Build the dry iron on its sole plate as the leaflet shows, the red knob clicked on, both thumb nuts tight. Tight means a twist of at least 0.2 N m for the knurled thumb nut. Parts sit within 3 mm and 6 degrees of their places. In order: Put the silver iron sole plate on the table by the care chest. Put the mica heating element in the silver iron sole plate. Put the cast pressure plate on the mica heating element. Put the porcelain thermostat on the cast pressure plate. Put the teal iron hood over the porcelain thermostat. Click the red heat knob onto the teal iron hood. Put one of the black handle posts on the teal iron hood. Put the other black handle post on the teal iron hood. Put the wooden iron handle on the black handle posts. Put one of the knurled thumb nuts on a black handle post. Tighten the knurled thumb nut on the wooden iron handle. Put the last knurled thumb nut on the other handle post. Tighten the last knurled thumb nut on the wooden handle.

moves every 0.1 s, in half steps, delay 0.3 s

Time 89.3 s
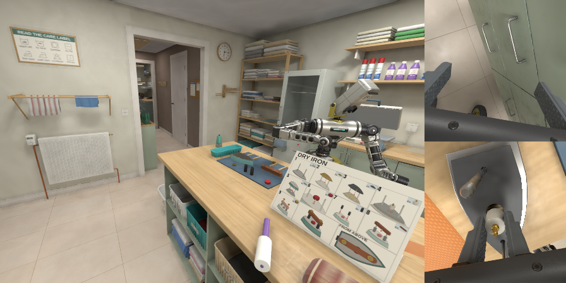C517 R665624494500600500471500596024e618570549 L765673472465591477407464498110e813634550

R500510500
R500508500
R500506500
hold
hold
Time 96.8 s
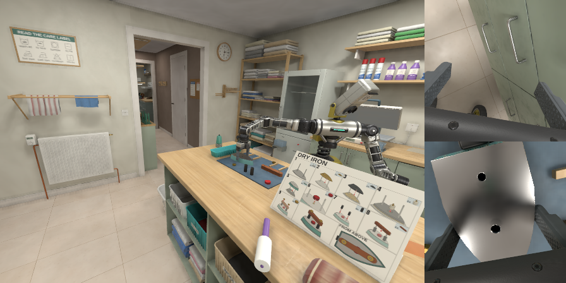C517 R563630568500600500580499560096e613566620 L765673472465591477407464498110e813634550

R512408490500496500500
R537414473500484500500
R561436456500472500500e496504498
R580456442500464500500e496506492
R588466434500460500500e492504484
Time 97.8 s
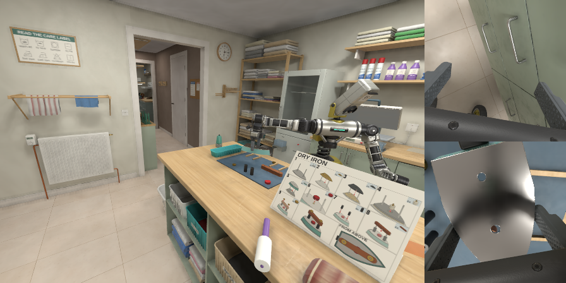C517 R585604553499600500556500583096e612566617 L765673472465591477407464498110e813634550

R592474433500458498500
R592474433500460498500
R592476431500462500500
R592480431500466500500
R592484431500470498500e503484408
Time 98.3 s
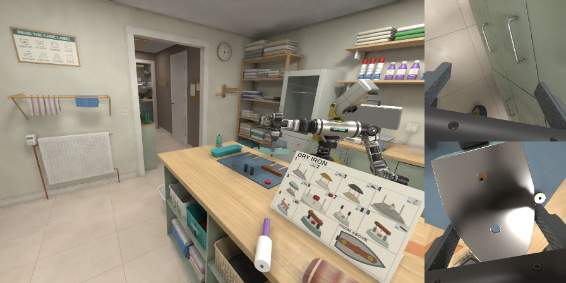C517 R609597535500600501520500598096e608565603 L764673472465591477407464498110e813634550

R594488431498474498500
R594492431498478500500
R594498433500480500500
R592498431500482500500
R592498433498484500500
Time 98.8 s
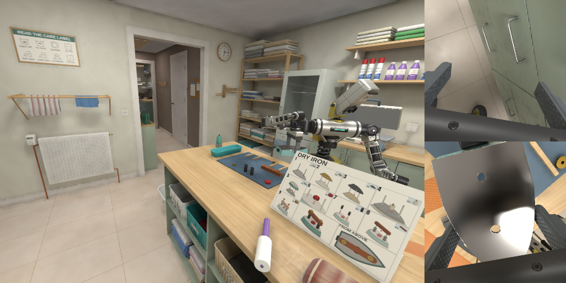C517 R634592517500600500490500600096e607562579 L764673472465591477407464498110e813634550

R588502434498484500500e542476415
R569522450500488500500e534480441
R545540467500492500500
R520554485
R506554494
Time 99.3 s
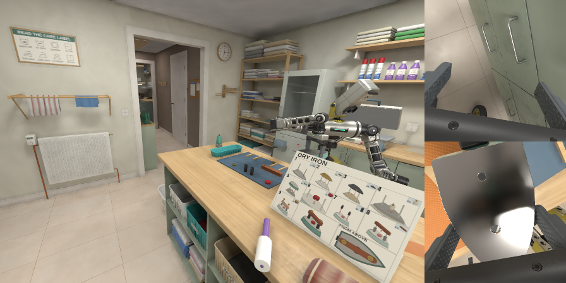C517 R658592499499600500474499597096e616558553 L764673472465591477407464498110e813634550

R500538500
R498520502
hold
hold
hold
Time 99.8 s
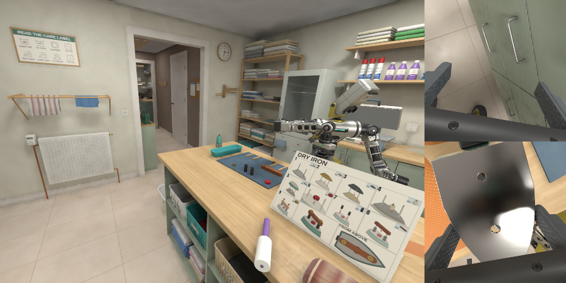C517 R665604494499600501471499596096e619561548 L764673472465591477407464498110e813634550

R500502500
R502506498
R502510498
R500510500
R500510500
R500510500
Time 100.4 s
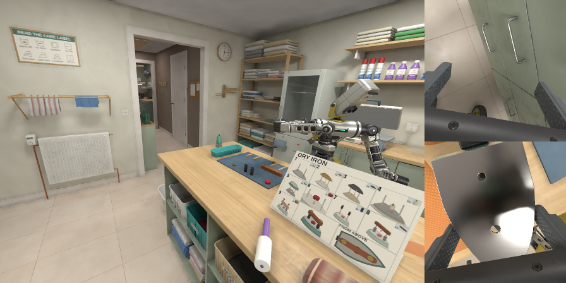C517 R665606494500600500471499596096e618562548 L764673472465591477407464498110e813634550

R500506500
R500502500
hold
hold
R500516500
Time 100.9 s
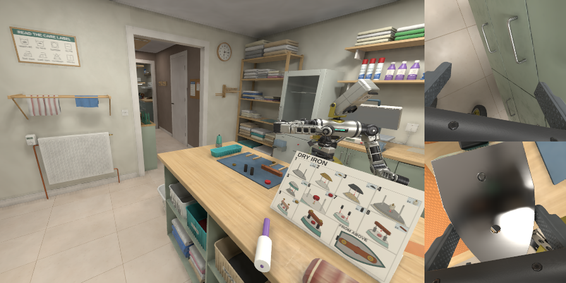C517 R665609494499600501471499596096e618563548 L765673472465591477407464498110e813634550

R500536500
R500556500
R500566500
R500566500
R500558500
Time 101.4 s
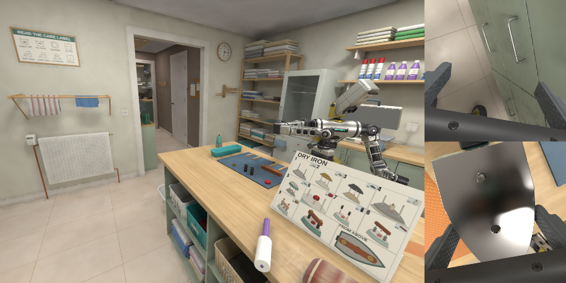C517 R665614494499600501470499596096e618565548 L764673472465591477407464498110e813634550

R500540500e498510504
R500524500500498500514e500502500
R500510500
hold
hold
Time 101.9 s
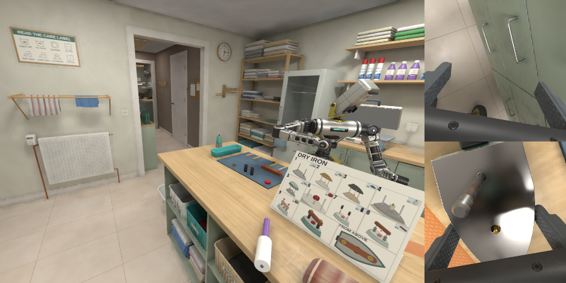C517 R665629494500600501470499596096e618571549 L765673472465591477407464498110e813634550

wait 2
R500498500
R500484500
R500462500
R500432500
R500406500
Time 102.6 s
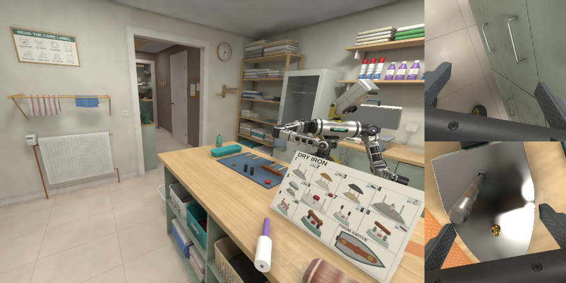C517 R665629494499600501470499595110e618571549 L764673472465591477407464498110e813634550

R500392500
R496392500
R478410497e500462504
R454434495500500500460e491470518
R422468492500500500460
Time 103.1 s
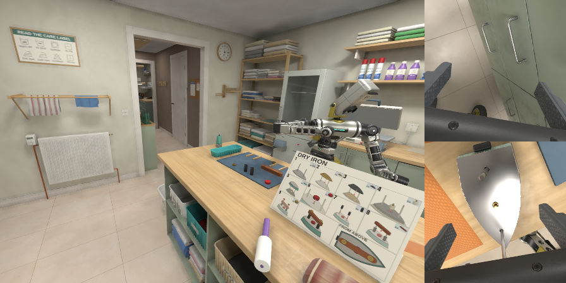C517 R665607494499600500470500595110e618564548 L765673472465591477407464498110e813634550

R398494487500500500460
R386508487500500500483
R386514487
R388524487
R390534485
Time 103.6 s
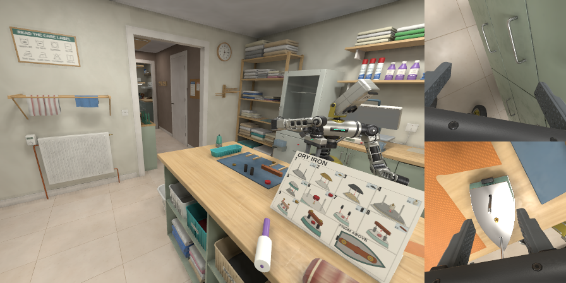C517 R646596492500600500470500595052e616559553 L765673472465591477407464498110e813634550

R394542487500498500500e494510514
R398548487e498508504
R398552487e502508496
R400556487
R408554487498498502500
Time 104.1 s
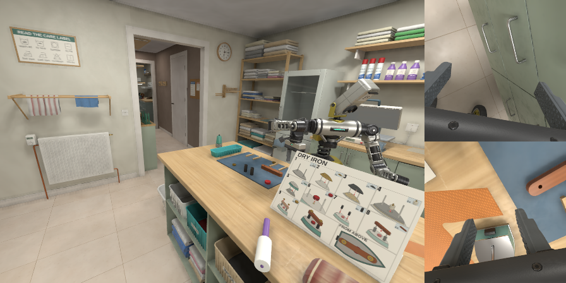C517 R617604488501600500469500595052e613562559 L765673472465591477407464498110e813634550

R418554488
R436556490
R456558491
R474550493
R484538496
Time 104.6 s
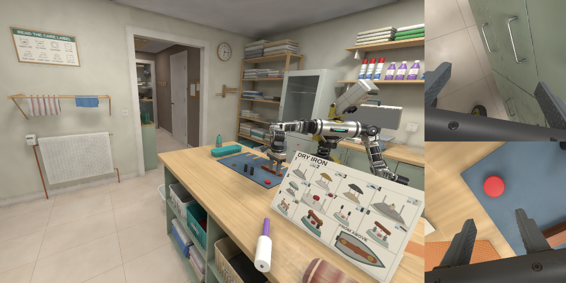C517 R593618485501600500468500595052e614566555 L764673472465591477407464498110e814635550

R492522498
hold
hold
hold
R500506500
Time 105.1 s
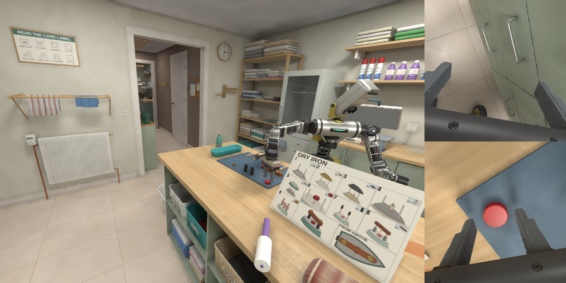C517 R588628484500600500468500595052e617570551 L765673472465591477407464498110e814635550

R500514500
R500520502
R502520500
R500518500
R500516500
R500510500
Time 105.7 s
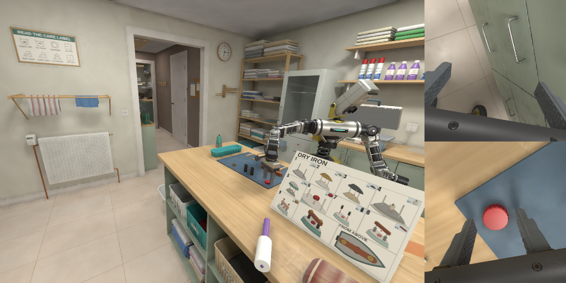C517 R588631485500600500468500595052e617571551 L765673472465591477407464498110e813635550

hold
hold
R500500500500500500464
hold
hold
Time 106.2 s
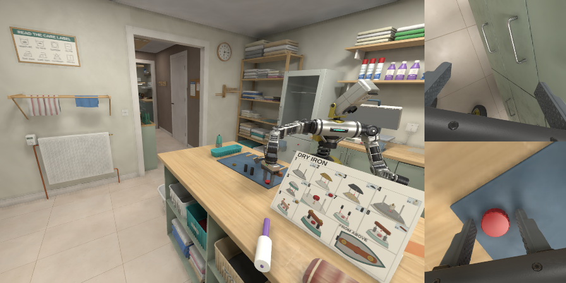C517 R588634485500600500468500595052e617573550 L764673472465591477407464498110e813635550

hold
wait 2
R500482500
R500460500
R504430500
R514410502
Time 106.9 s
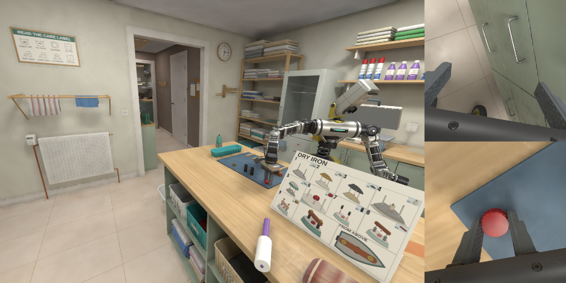C517 R588634485500600500468500595033e617573550 L765673472465591477407464498110e813635550

R542410505e487460522
R572424510e483466532
R594442511502502500500
R602454513
R608456511
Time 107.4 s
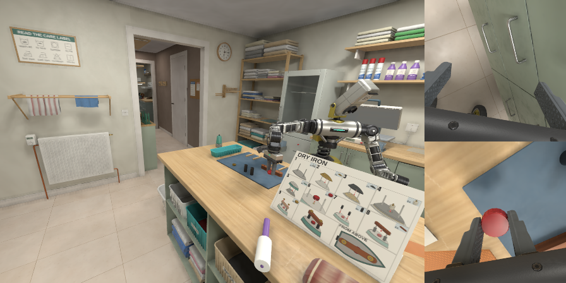C517 R592616485500600499468500595033e615565553 L765673472465591477407464498110e813634550

R608458513500502498500
R610462513
R612466513e506482488
R614474511
R616482511
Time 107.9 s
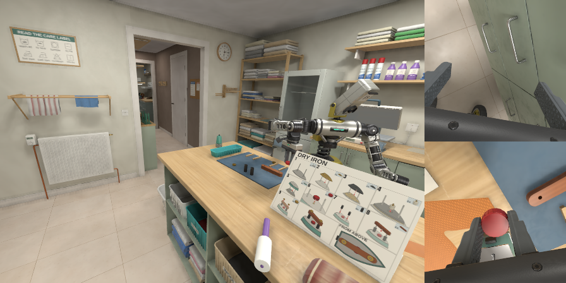C517 R618602488499600500469500595033e613562559 L764673472465591477407464498110e813634550

R616492511502502498500
R610500513
R586520510
R558542506
R528566503
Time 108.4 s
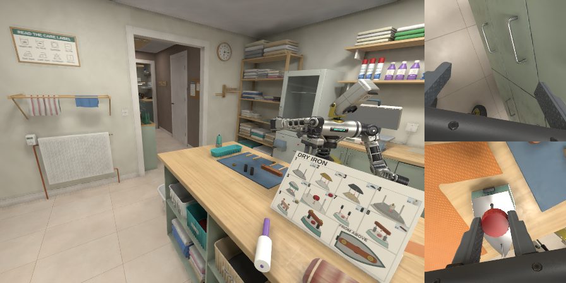C517 R648596492499600500470500595033e615559554 L765673472465591477407464498110e813634550

R508576500
R500572500e494524508
R500560500e496516506
R500540500
R500522500
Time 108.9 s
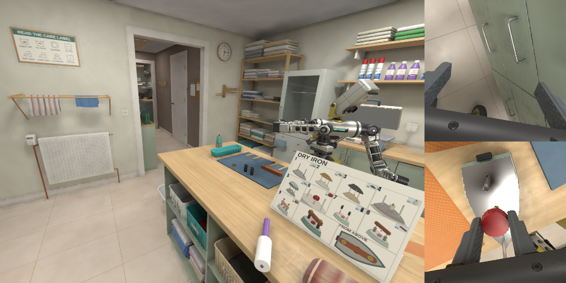C517 R661608493500600501470499596033e618564549 L765673472465591477407464498110e813634550

hold
hold
R500500500
hold
hold
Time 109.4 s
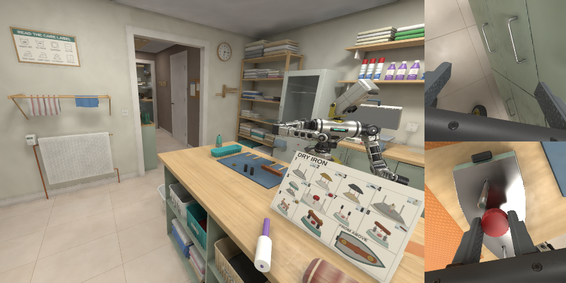C517 R661618493500600500470500596033e617566550 L764673472465591477407464498110e813634550

hold
R504502502
R508504502
R510506502
R510506502
R510506504
R508504504
R508506502
R506508502
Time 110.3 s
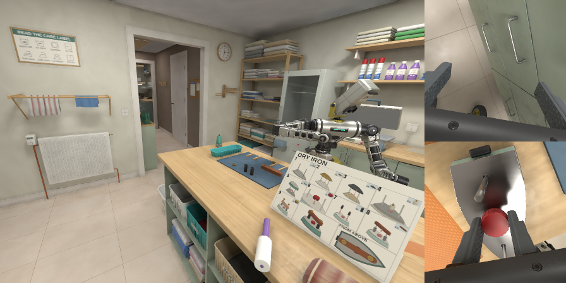C517 R663619494500600500470500596033e618567549 L765673472465591477407464498110e813634550

R504510500
R502510500
R500510500
R500510500
R500510500
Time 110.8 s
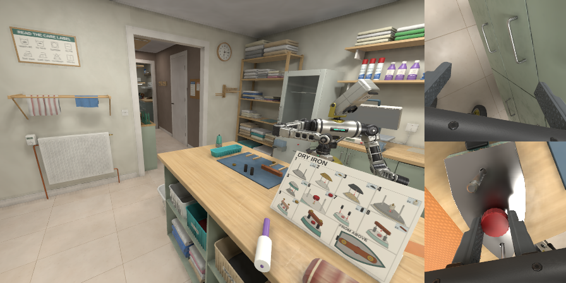C517 R665621494500600500470500596033e618568549 L765673472465591477407464498110e813634550

R500508500
hold
hold
hold
R500500500
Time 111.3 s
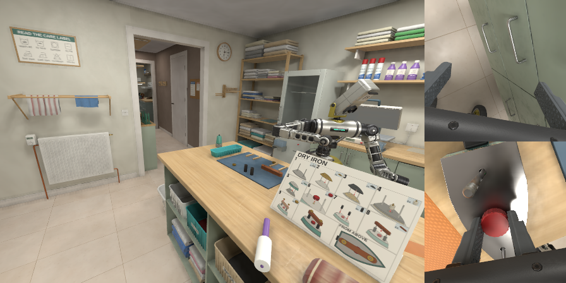C517 R665623494500600500470500596033e618569549 L765673472465591477407464498110e813634550

R500504500
R500508500
R500510500
R500514500
R500518500500500500500
R500522500
R498526500
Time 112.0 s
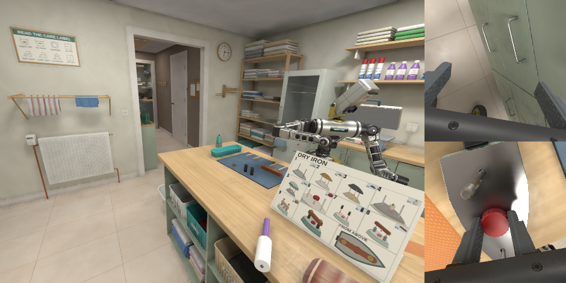C517 R665624494500600500470500596033e618569549 L765673472465591477407464498110e813634550

hold
R498526500
hold
R498502498500500500500
R498502500
hold
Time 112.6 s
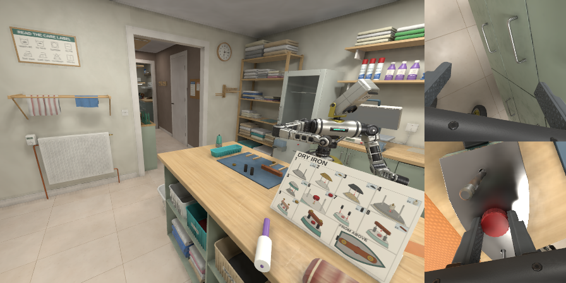C517 R665624494500600499470501596033e618569549 L765673472465591476407464498110e813634550

hold
hold
R500502500502500500500
L500502500
R500502502
R500502502500500500516
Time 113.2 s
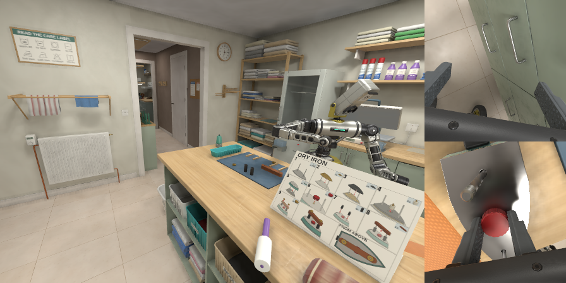C517 R665624494500600499470501596033e618569549 L765673472465591477407464498110e813634550

hold
hold
hold
hold
hold
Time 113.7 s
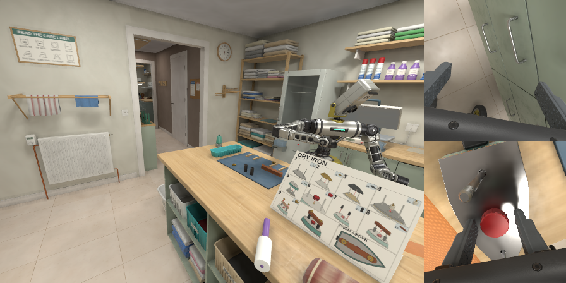C517 R665625494500600500470500596049e618569549 L765673472465591477407464498110e813634550

hold
R500490500
R500476500
R500448500
R500420500
R500402500
R496398500502500500492
R478416503
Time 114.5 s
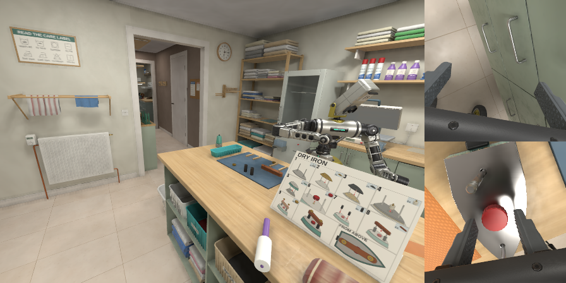C517 R665619494500600500470500596049e618567549 L764673472465591477407464498110e813634550

R452444507e487478524
R422474512e475490545
R401494517e470498557
R393506519500502500500
R393510519
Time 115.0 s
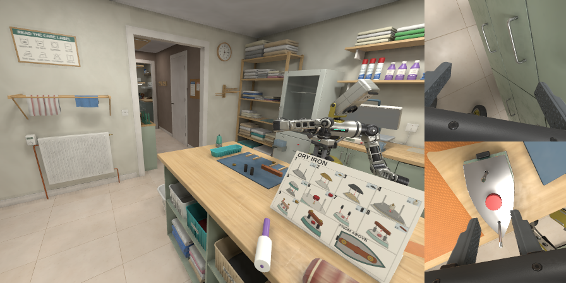C517 R660596495500600500470500596041e617559550 L765673472465591477407464498110e813634550

R393514517
R393518517
R393522517500502502500
R393526519
R395528519502502502500
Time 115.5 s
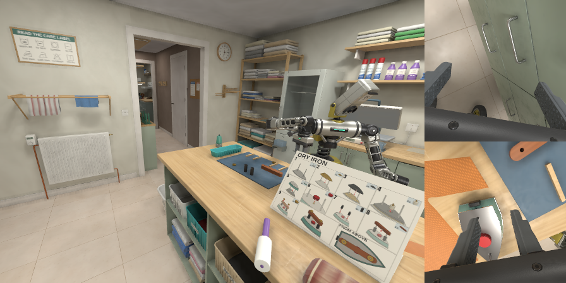C517 R633597500501600500471500596041e610561565 L764673472465591477407464498110e813634550

R395528517
R395530517500502500500
R397530517e500498510
R397528519500502502500
R397526517500502502500
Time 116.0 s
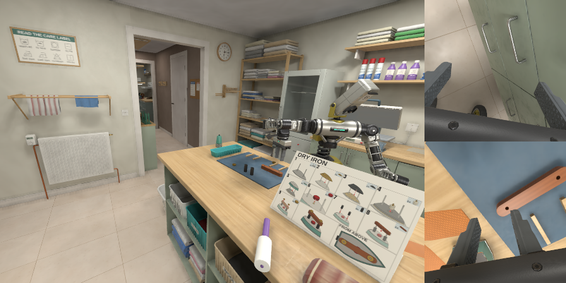C517 R605604504500600501473499596041e608564574 L765673472465591477407464498110e813634550

R408532515
R426536512
R448536507
R468532503
R482522501
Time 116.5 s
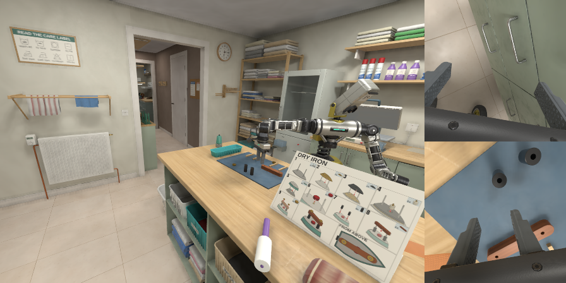C517 R578612509501600501474499597041e608565573 L765673472465591477407464498110e813634550

hold
hold
hold
hold
R500508498
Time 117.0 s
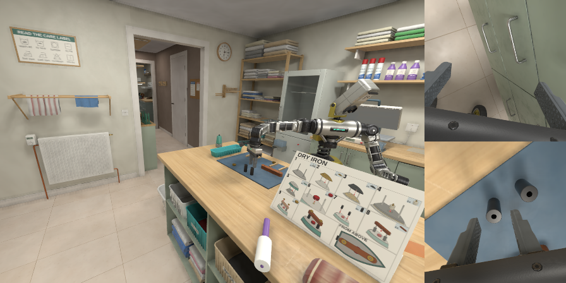C517 R569619510500600501474499597041e609566570 L764673472465591477407464498110e813634550

R500518498
R500522498
R500522498
R500522500
R500522500
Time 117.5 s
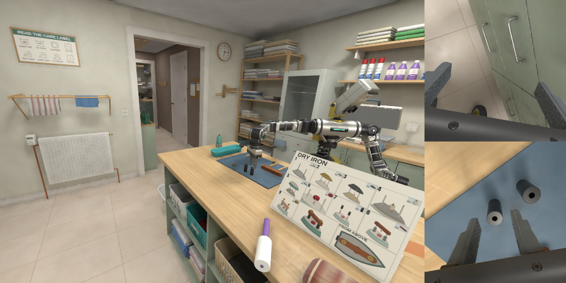C517 R569621510500600501474499597041e609567570 L764673472465591477407464498110e813634550

R500520500
R500516500
R500510500
hold
hold
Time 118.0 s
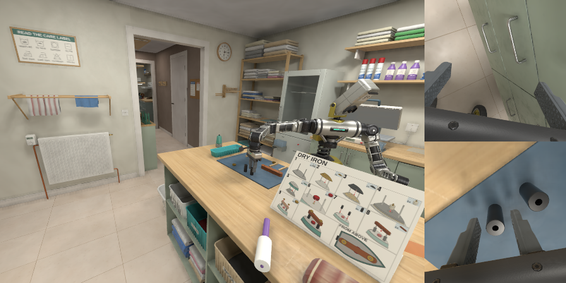C517 R569627510500600501474499597041e609569570 L764673472465591477407464498110e813634550

R500500500500500500467
hold
hold
hold
hold
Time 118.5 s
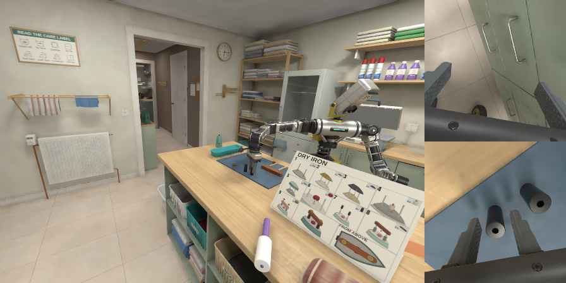C517 R569627510500600501474499597023e609569570 L765673472465591477407464498110e813634550

hold
R500482500
R502462500
R504430498
R514410498500496500500
R544416493500488500500
R574438490500478500500e495480524
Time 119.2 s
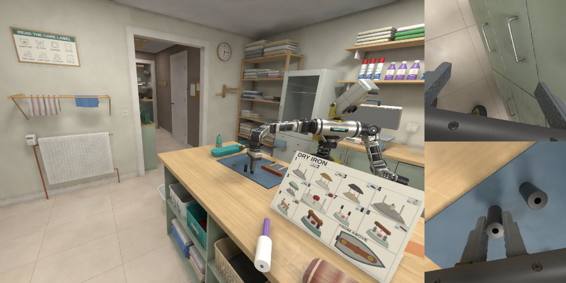C517 R569624510500600501474499597020e609568570 L764673472465591477407464498110e813634550

R596458487500472500500e495486528
R608470487502470498500
R614476485502468498500
R615474483500466498500
R616474485500466498500
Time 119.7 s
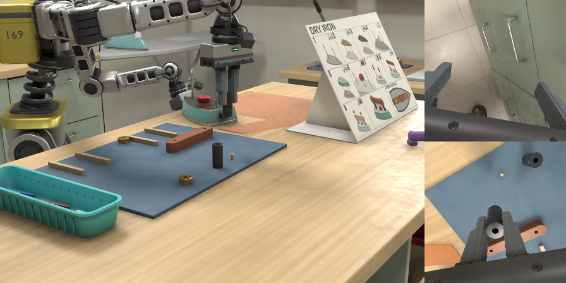C517 R504566566500600499425499434020e433523569 L481634750533591474531464412110e392594772

R478476615502468501500
R480476614502468501500
R480476614501466503500e534482523
R478474613501466503500e537480526
R478476613502468501500
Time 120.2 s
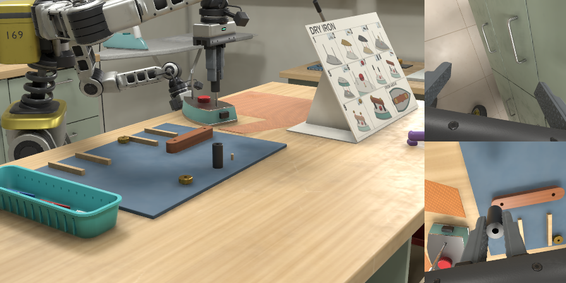C517 R498559596500600499447499415020e434523569 L481634750533591474531464412110e392594772

R478480613502470501500
R478484613502474501500
R478488613500478500500
R478492613500480500500e548472556
R480496608502484501500e543466558
